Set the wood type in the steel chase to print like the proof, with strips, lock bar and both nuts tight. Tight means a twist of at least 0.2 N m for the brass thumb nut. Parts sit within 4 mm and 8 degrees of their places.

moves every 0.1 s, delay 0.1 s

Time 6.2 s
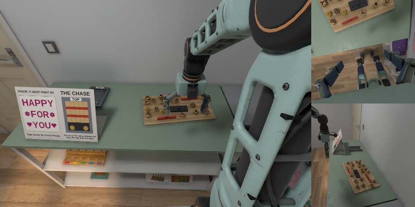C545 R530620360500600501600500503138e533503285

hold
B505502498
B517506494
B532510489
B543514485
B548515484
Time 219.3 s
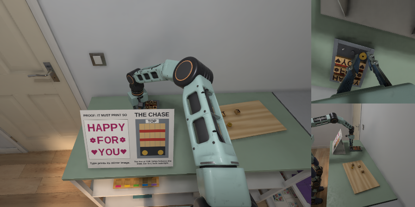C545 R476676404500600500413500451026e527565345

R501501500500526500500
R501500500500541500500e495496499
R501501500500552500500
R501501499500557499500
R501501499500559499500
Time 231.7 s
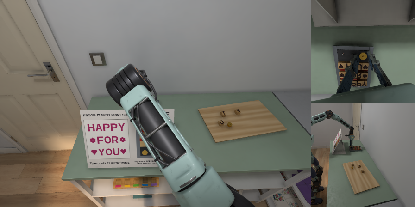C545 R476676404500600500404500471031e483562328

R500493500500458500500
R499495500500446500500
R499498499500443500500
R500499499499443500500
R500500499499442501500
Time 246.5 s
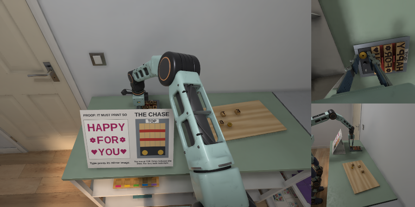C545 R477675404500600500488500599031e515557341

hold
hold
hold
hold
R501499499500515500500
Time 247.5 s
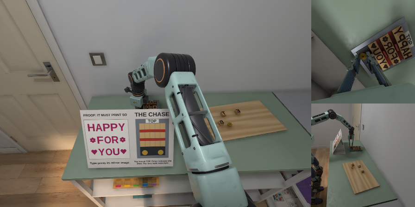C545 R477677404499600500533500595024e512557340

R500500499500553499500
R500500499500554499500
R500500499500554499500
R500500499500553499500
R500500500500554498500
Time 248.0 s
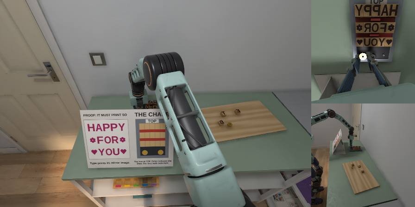C545 R476677403499600500599501513024e504555337

R500500500500554498500
R500500500500554499500
R500500500500552499500
R501500500500545499500
R501500500500538499500
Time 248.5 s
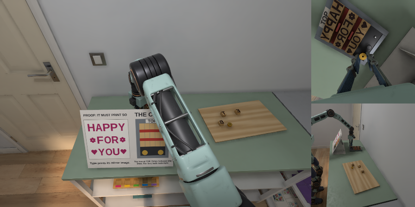C545 R476677403499600500566501425024e496556334

R501499500500529499500
R501499500500522499500
R501499500500519499500
R501499500500518499500
R501499500500518499500
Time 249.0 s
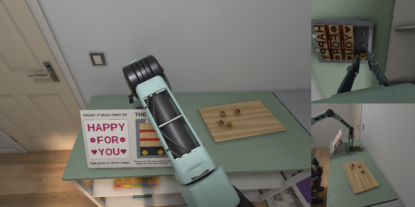C545 R476677403499600500526500404024e492557332

R501499500500519499500
R501499501500518499500
R501499501500518499500
R501499500500513499500
R501499500500509500500
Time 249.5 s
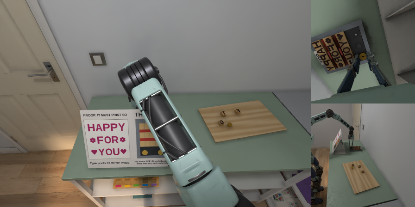C545 R476677404500600500490500400024e490558331

R500500500500499500500
hold
hold
hold
hold
R501500500500508500500
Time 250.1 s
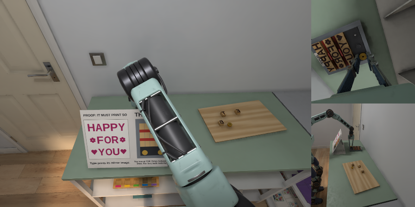C545 R476677404500600500489500401024e489558331

R501499501500516500500
R501499501500513500500
hold
hold
R501499500500501500514
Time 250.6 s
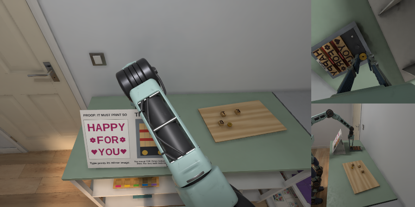C545 R476677404500600500475500403024e488559331

R501499500500501500506
hold
hold
hold
hold
R502489500
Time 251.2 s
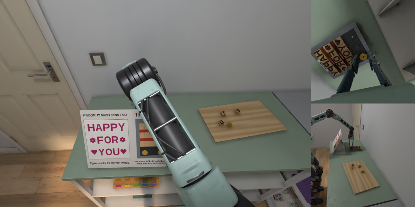C545 R476676404500600500474500403031e489559331

R507478500500499500500
R524477498500495500500
R542486496500489500504
R555493495500479500500
R560496494499469500507
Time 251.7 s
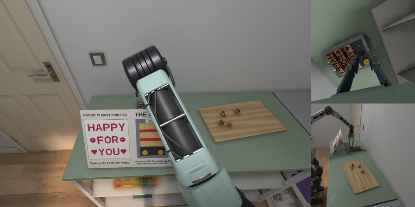C545 R489668403500600501486500401033e494550330

R563498494499463500500
R563499494499462500500
R561500494500462500500
R562500494500461500500
R562500494499461501500
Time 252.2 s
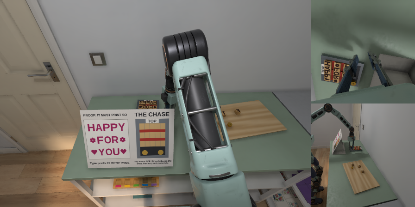C545 R523667400500600501551500414038e516541333

R563500494499461500503
R562500495500462500500
R562500495500461500500
R562500495500461501500
R563500494500461501500
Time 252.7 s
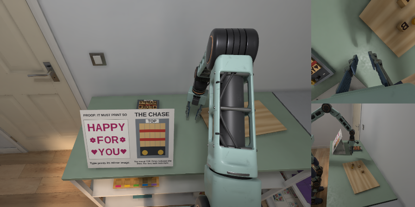C545 R553667397500600500593500463041e541539333

R563500494500461500500
R562500495500461500500
R561501495500462500500
R562501495500463500500
R557503495500471500500
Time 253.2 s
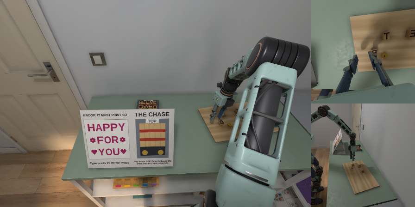C545 R588667394500600500594500534041e566543328

R551505496500480500500
R538510497501488500500
R524513498
R511509499500499499500
hold
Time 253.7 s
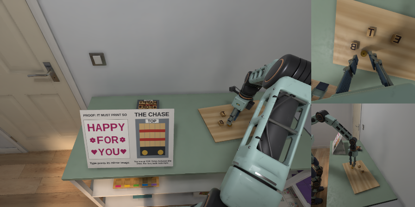C545 R612672392499600500577501564041e581553325

hold
hold
R500505500
R499511500
R499515500
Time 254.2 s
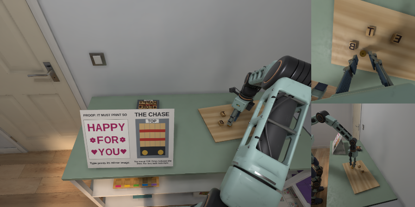C545 R612674391500600499577500564041e581554326

R500515500
R500511500
R500506500
hold
hold
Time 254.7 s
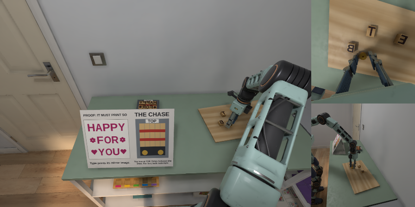C545 R612679392500600500577500564041e582558327

hold
R500500500500500500477
hold
hold
hold
hold
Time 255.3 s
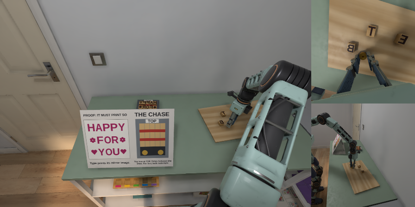C545 R612679392500600500577500564026e582558327

hold
hold
hold
R500487500
R497473500
R485464502501494500500
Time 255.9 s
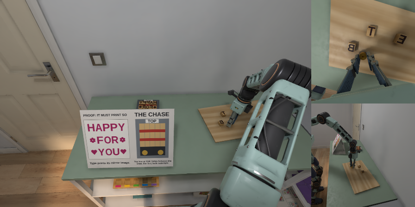C545 R612676391500600500577500564026e581557327

R469466503500486501500
R453475505499472500500
R443487505499460500500
R439495505500454501500
R439498505500451501500
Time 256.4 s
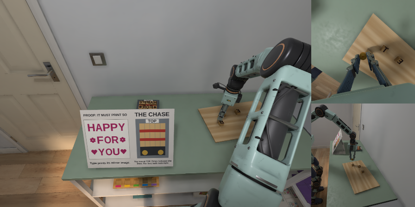C545 R593663393501600500547500588026e574543324

R440499505500451501500
R439500505500452501500
R438500505500451501500
R439500505500451501500
R441500506500452501500
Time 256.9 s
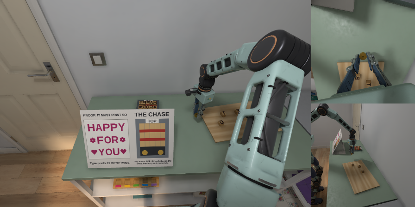C545 R557663396500600500450500587026e566540326

R439500506500451501500
R439500505500451501500
R440500505500452500500
R440500506501452501500
R439501505500452501500
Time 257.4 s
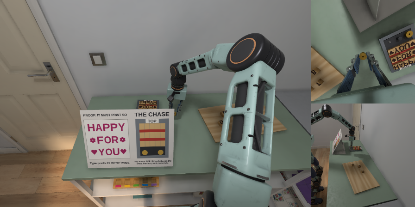C545 R524663399500600500401500513026e557544333

R441504505500459501500
R448508505501470500500
R462514503501482500500
R478517502500493501500
R492512501500498501500
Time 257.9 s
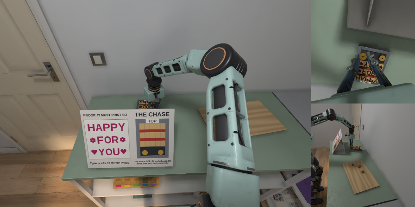C545 R497667402500600500410500457026e545554341

hold
R500500500
hold
hold
R498504502
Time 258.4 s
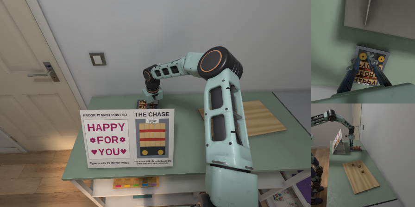C545 R496669402500600500410500456026e543556342

R497509504
R498511505
R499509503
R500506501
R500504500
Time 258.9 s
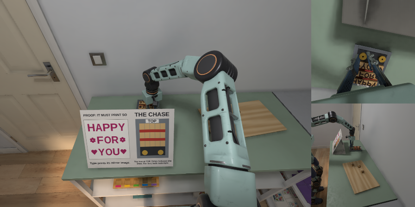C545 R495674404500600500410500456026e542560343

R500504500
R500504500
R500504500
R500503500
hold
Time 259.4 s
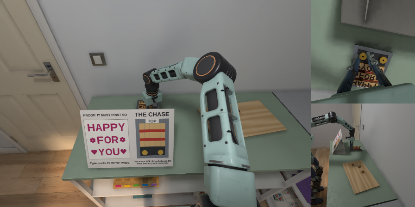C545 R495676404500600500410500456026e541561344

hold
R500501500500512500500
R501501500500527500500
R501500500500542499500
R501500500500553499500e490493498
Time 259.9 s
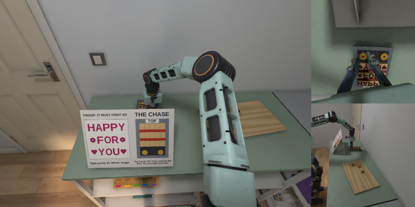C545 R495676404500600500402500482026e540560344

R501500500500557499500
R501500499500559499500
R501501499500559499500
R501501499500559498500
R501501499500559498500
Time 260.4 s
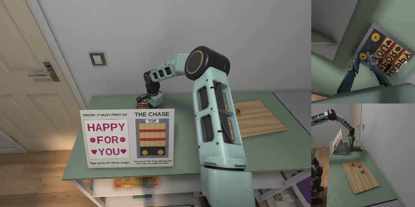C545 R496675404499600500429499570026e534555342

R501501499500559499500
R501501498499559499500
R501501498499560499500
R501501498499559499500
R501501498499559499500
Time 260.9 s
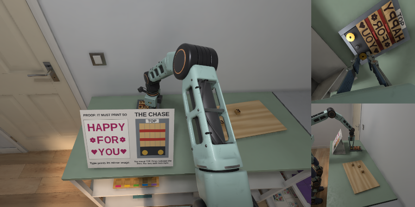C545 R496675403499600501541500591026e525551340

R501501498499559499500
R501501498500560499500
R500501499500560499500
R500500499499560499500
R500500499499559499500
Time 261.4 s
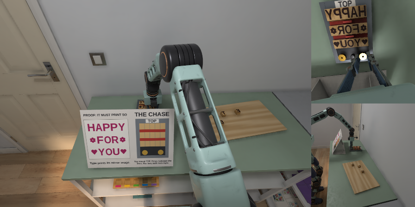C545 R495675403499600500600501504026e515550338

R500500499500559499500
R501500499500559498500
R501500500500559498500
R501500500500558499500
R501500500500559499500
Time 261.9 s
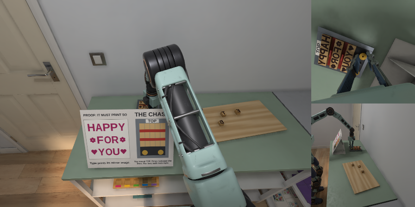C545 R495676403499600501548501413026e505550335

R501500501499560499500
R501500501499559499500
R502500501500559499500
R502500501500558498500
R502500501500559498500
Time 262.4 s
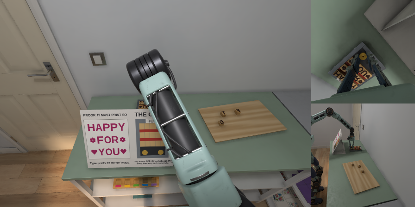C545 R495676403499600500444499417026e495553332

R502500501500558498500
R502500501501547499500
R502500501501533499500
R502500501500518499500
R502500501500506499500
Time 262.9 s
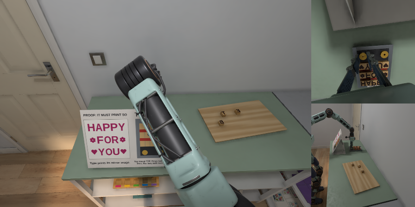C545 R495676404499600500401499484026e489557330

hold
hold
R502500501500500499514
R502500501500500499505
hold
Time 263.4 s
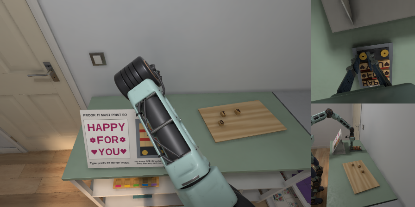C545 R495676404499600500400499490029e488558330

hold
R500499499500494500500
R500496499500486500500
R500493500500473500500
R499493500500458500500
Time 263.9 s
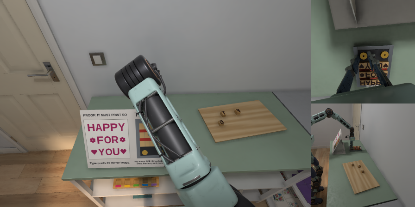C545 R495674404500600500403500475031e489557330

R499495500500448500500
R499498499500445500500
R499500499499445501500
R499500499499445501500
R500500499500445501500
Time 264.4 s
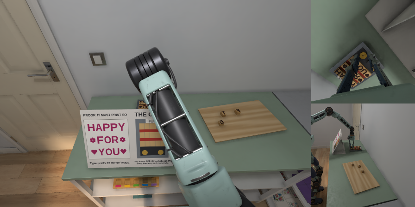C545 R495673403500600500465500406031e495552332

R500500499500446501500
R500499499500446500500
R500500499500446500500
R500500499499445501500
R501500499499445501500
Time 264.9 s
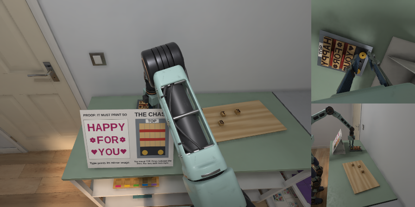C545 R495673403500600501553500415031e504549334

R501500500500445501500
R500500499500445500500
R500500499499445500500
R501501500499445501500
R502501501500446501500
